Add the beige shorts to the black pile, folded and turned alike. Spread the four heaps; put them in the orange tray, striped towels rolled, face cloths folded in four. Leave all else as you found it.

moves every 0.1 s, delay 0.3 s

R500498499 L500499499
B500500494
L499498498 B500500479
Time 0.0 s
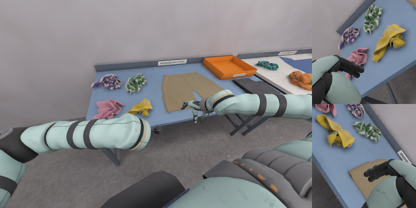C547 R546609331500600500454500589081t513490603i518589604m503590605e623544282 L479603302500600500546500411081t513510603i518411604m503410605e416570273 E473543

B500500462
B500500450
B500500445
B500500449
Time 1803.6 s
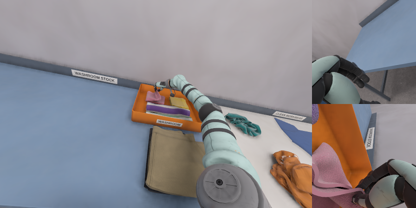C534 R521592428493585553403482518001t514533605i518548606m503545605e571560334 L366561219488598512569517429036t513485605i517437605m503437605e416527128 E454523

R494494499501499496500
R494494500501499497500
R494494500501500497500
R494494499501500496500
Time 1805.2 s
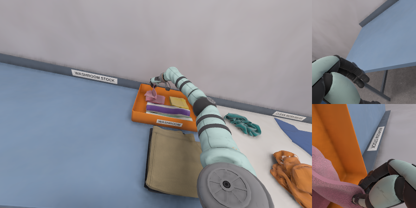C534 R513586429507583556401497516001t514533605i518548606m503545605e563556336 L366561219488598512569517429036t513485605i517437605m503437605e416527128 E454523

R509502500501500503500
R508501500501500503500
R509501501501500503500
R508501501500500504500
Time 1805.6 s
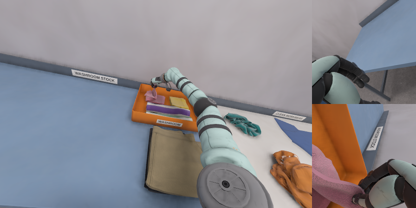C534 R515587429505583556401494516001t514533605i518548606m503545605e565557336 L366561219488598512569517429036t513485605i517437605m503437605e416527128 E454523

R508502500500500504500
R508502500501500503500
R508502500501500503500
R508503500500500503500
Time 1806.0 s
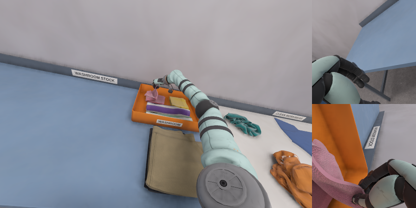C534 R518588430500582557402489516001t514533605i518548606m503545605e567558335 L366561219488598512569517429036t513485605i517437605m503437605e416527128 E454523

R507504500500500503500
R507504500501500503500
R507504500500500503500
R507503499500500504500
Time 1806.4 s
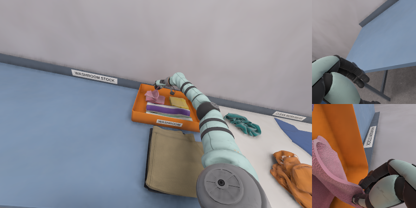C534 R521590431496582557403484516001t514533605i518548606m503545605e569560335 L366560219488598512569517429036t513485605i517437605m503437605e416527128 E454523

R507504499500500503500
R507504500500500503500
R507504500501500503500
R507504500501500503500
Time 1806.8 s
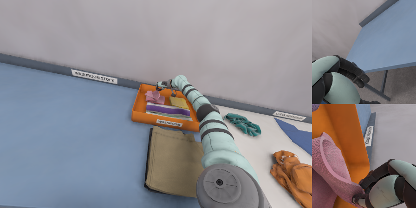C534 R524592431492582557404479516001t513533605i518548606m503545605e570562334 L366561219488598512569517429036t513485605i517437605m503437605e416527128 E454523

R506504499500500503500
R505504499500500502500
R504504499501500502500t499501500
R504505499
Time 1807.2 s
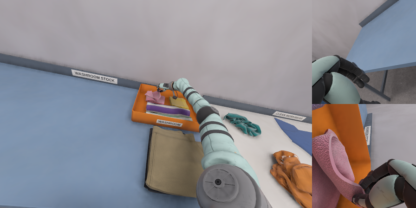C534 R527595432488581558405475516001t513533605i518548606m503545605e571565334 L366561219488598512569517429036t513485605i517437605m503437605e416527128 E454523

R505505499500500501500
R505504499500500502500m500499500
R504504499500500502500i500498499
R505505499501500502500
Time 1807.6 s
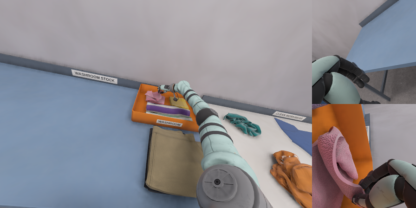C534 R528597432486580558405472516001t513533605i518548606m503545605e571567334 L366561219488598512569517429036t513485605i517437605m503437605e416527128 E454523

R504504499501500502500
R504504499
R503501499500500501500
hold
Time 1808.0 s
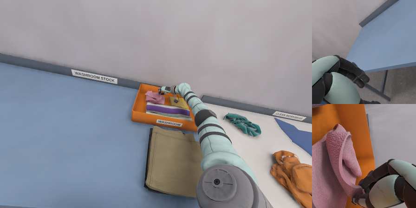C534 R530601432483579558406469515000t513533605i518548605m503545605e570569333 L366561219488598512569517429036t513485605i517437605m503437605e416527128 E454523

hold
R502500498
R503501499499500499500
R503501499
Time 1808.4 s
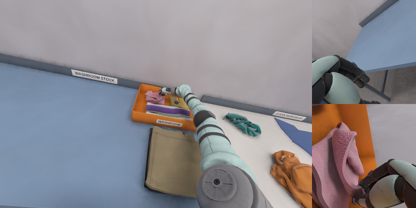C534 R532602433482579558407467515000t513533605i518548605m503545605e569570334 L366560219488598512569517429036t513485605i517437605m503437605e416527128 E454523

R503501498499500499500
hold
hold
hold
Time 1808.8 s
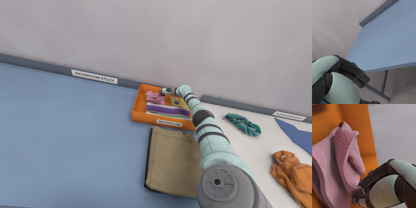C534 R532603433482580557406468515000t513533605i518548605m503545605e568570334 L366561219488598512569517429036t513485605i517437605m503437605e416527128 E454523

R501498499t500496500i500503500m500504500
Rt499487500i500512500m500513500
Rt500481500i500517500m500516500
R501498498m500515500
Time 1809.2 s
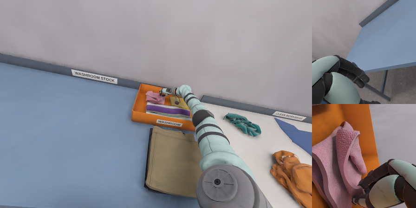C534 R533604433483580557406469516001t513533605i518548605m503545605e568570334 L366560219488598512569517429036t513485605i517437605m503437605e416527128 E454523

Rt500489499m500511500
hold
hold
hold
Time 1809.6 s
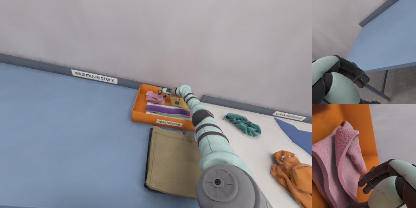C534 R533604433483580557406469516034t513516605i518563605m503561605e567570334 L366561219488598512569517429036t513485605i517437605m503437605e416527128 E454523

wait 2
R502497498
R503497498
R504497498
R506496498
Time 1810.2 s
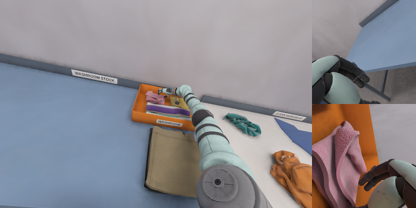C534 R533604433483580557406469516040t513513604i518565605m503566605e567570334 L366561219488598512569517429036t513485605i517437605m503437605e416527128 E454523

R508494498
R509492497
R509491497499500498500
R509488497499499496500
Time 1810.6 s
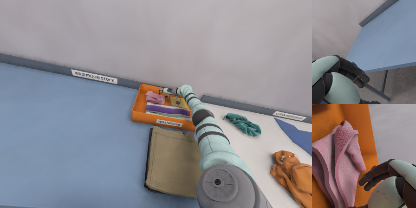C534 R535603433483580557406469516040t513513604i518565605m503566605e568569334 L366561219488598512569517429036t513485605i517437605m503437605e416527128 E454523

R507482496498499494500
R503478495497500492500
R493480494497500492500
R483486493498501493500
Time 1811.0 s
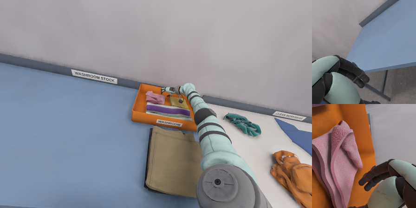C534 R539600432485581556405472515040t513513604i518565605m503566605e569567334 L366560219488598512569517429036t513485605i517437605m503437605e416527128 E454523

R479489494498501493500
R479488494498500493500
R479488494498500493500
R480489494499501493500
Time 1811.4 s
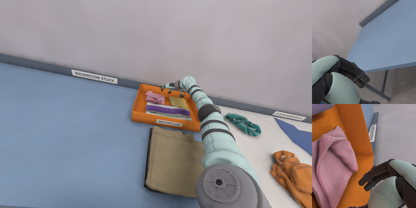C534 R536593431495585553403484517040t513513604i518565605m503566605e571561334 L366561219488598512569517429036t513485605i517437605m503437605e416527128 E454523

R488492495
R497496497500500499500
hold
hold
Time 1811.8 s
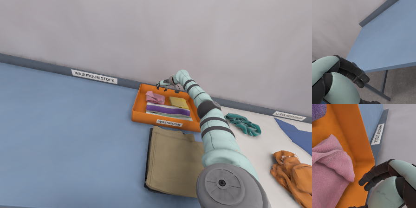C534 R528588429505586550402496518040t513513604i518565605m503566605e569557335 L366561219488598512569517429036t513485605i517437605m503437605e416527128 E454523

hold
hold
R489498498498499499500t500501500m500499500
R479498497496499497500t501510499i499494499m500496499
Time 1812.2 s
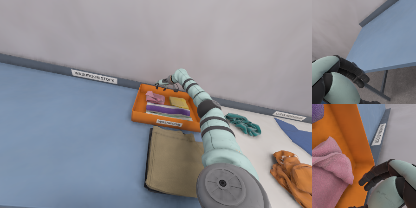C534 R527588428506586550402497518040t513513604i518565605m503566605e568557335 L366560219488598512569517429036t513485605i517437605m503437605e416527128 E454523

R475498497496499496500t500502500i500498500m500497500
R475498497497498496500t500507499i500495499m500497499
R475498497497498496500t501517496i500489498m500493498
R476498497497499496500t500503500i500498500m500499500
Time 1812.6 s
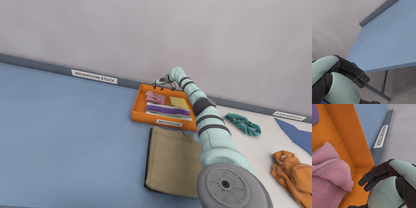C534 R521588428508588547401500517034t513517604i518562605m503564605e563557336 L366560219488598512569517429036t513485605i517437605m503437605e416527128 E454523

R478501496t501509498i499494499m500496499
R480504497t499490502i500506501m500503501
R482506498500500500500i500505501m500502501
R483507497
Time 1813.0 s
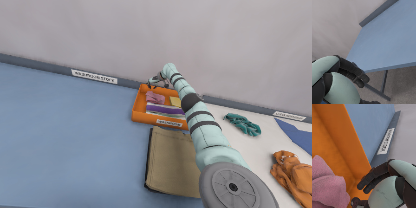C534 R510588427512590543401507514019t513526603i518556604m503559604e550555338 L366561219488598512569517429036t513485605i517437605m503437605e416527128 E454523

R489503497
hold
hold
hold
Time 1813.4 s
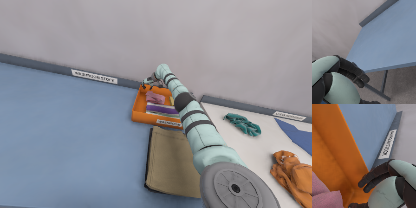C534 R502592427513590543401507514030t513519604i518561605m503561605e543555338 L366561219488598512569517429036t513485605i517437605m503437605e416527128 E454523

hold
R501499498
R501501499501500498500
R501504499503500495500
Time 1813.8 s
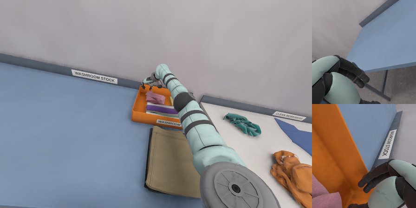C534 R502592427512590543401507514031t512518604i518561605m503562605e542555338 L366560219488598512569517429036t513485605i517437605m503437605e416527128 E454523

R501507499505499494500
R501508500505499494500
R500508500505499493500
R500508500505499493500
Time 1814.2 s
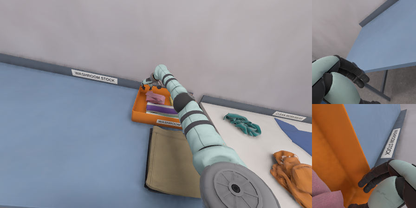C534 R502593427517588545402511514031t512518604i518561605m503562605e542556338 L366561219488598512569517429036t513485605i517437605m503437605e416527128 E454523

R501508499505499494500
R501508499503499496500
R500508500502499497500e493501499
R500508500502500497500
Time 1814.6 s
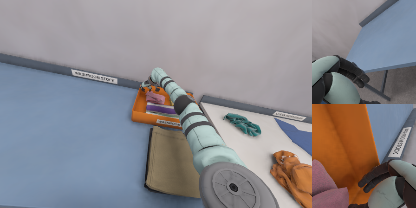C534 R502598429525582552403520514031t512518604i518561605m503561605e543558338 L366561219488598512569517429036t513485605i517437605m503437605e416527128 E454523

R500508499502500497500
R500508499502499496500
R501505499
R501502498m501502500
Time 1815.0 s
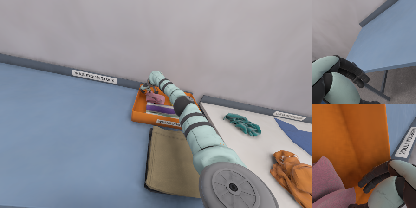C534 R502601429528579555404524514031t512518604i518561605m503561605e543560338 L366561219488598512569517429036t513485605i517437605m503437605e416527128 E454523

hold
hold
hold
R500500498500500497500
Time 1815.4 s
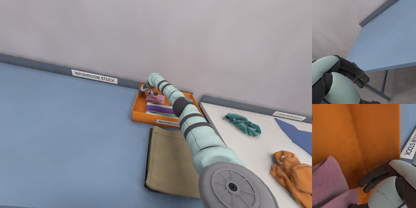C534 R502605429530577557405527514031t512518604i518561605m504561605e543561338 L366561219488598512569517429036t513485605i517437605m503437605e416527128 E454523

R500501498499500494500
R500501498
R500499498m499501500
hold
hold
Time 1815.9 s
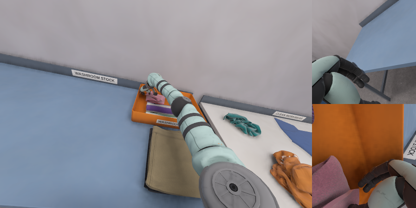C534 R502605430533576556406531514032t512517604i518561605m504562605e539561338 L366561219488598512569517429036t513485605i517437605m503437605e416527128 E454523

R501498498t500504500i500496500m500496500
Ri500495500m500495500
Rt500504500i500495500m500495500
Rt500504500i500495500m500495500
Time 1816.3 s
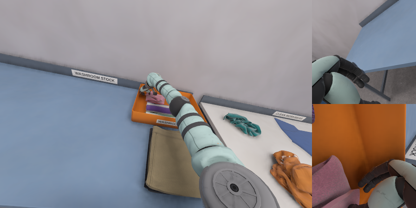C534 R502605430534576556406532513032t512517604i518561605m503562605e539561338 L366561219488598512569517429036t513485605i517437605m503437605e416527128 E454523

Ri500495500m500495500
Rt501504500i500495500m500495500
Rt501504500i500495500m500495500
Ri500495500m500495500
